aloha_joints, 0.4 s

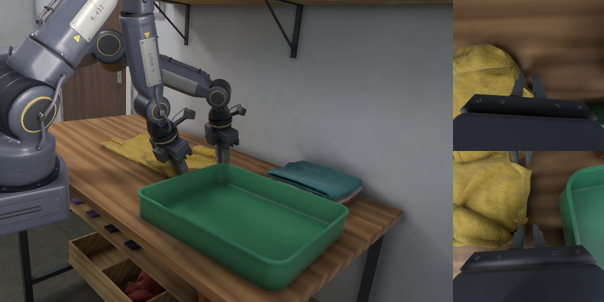R joints -23 43 -24 126 7 -15 -7, 463 -156 28, 49 8 -87, 9 -100 -4, 18. L joints -31 87 6 32 -36 66 42, 628 -139 24, 22 6 -97, -5 -100 -7, 18. Torso joints 507. Base. Camera -84 -913 392, 65 70 -30, 75 -66 8
[-0.533, 1.523, 0.111, 0.558, -0.635, 1.154, 0.734, 0.16, -0.408, 0.746, -0.416, 2.205, 0.114, -0.255, -0.126, 0.17, 0.507, 0.000, 0.000, 0.000]

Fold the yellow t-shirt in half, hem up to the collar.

[-0.538, 1.508, 0.127, 0.562, -0.619, 1.143, 0.739, 0.19, -0.482, 0.726, -0.488, 2.218, 0.142, -0.233, -0.149, 0.19, 0.507, 0.000, 0.000, 0.000]
